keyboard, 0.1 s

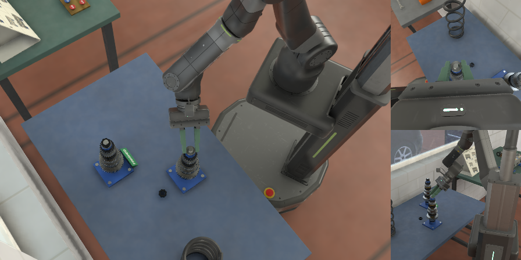R 72 1158 462, 10 71 -70, -99 0 -13, 26. Base. Camera 1397, 7 91 41, 100 -7 0

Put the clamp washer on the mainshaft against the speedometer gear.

> f2 x13
